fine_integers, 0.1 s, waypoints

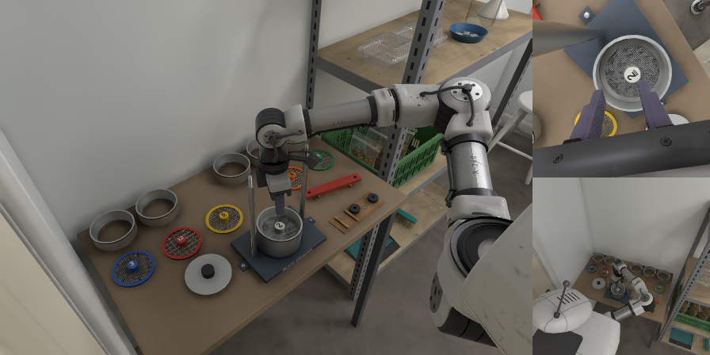R 691 -9 138, -4 -5 -100, -89 45 2, 40. Base. Camera 208 394 809, 58 -44 -68, -62 -79 -2
69072,-917,13849,16187,-26214,302,4022,0,0,0

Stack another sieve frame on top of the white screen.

70730,-1661,14552,17264,-25572,268,2422,22,17,-6
